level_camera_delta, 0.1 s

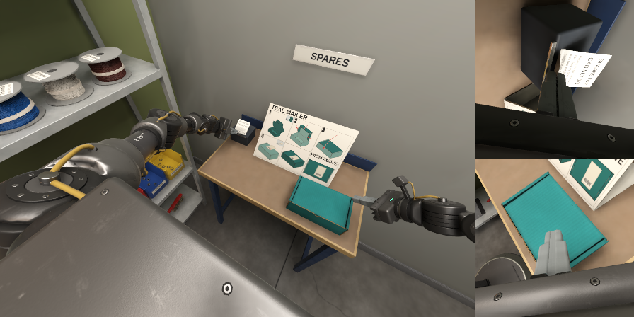R 429 576 289, -40 71 58, 82 0 57, 0. L -17 669 757, 63 63 45, 35 -75 56, 0. Base. Camera 770, 0 77 64, 100 0 0

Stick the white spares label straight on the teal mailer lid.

R500500500 L499500500499500501499 B500500500
